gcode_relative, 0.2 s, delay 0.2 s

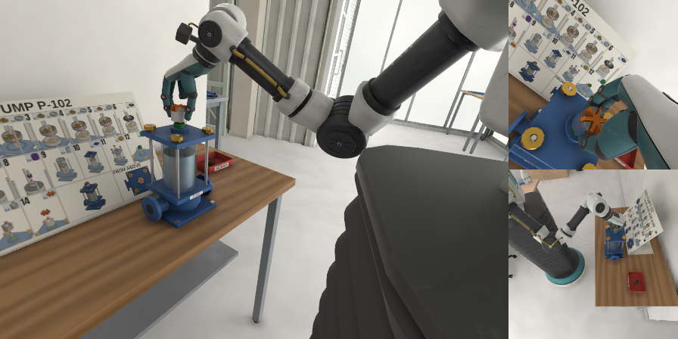R 512 -398 264, 1 3 -100, 96 -29 0, 28, tips 15 24 125, 24 68 126, 6 66 125, -10 43 56, -22 42 51. Base. Camera 211 210 435, 16 -90 -42, -97 -22 10

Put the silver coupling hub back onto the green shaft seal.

G91 G1 X-0.3 Y0.9 Z-0.6 A0.0 B0.0 C0.0 S13.1
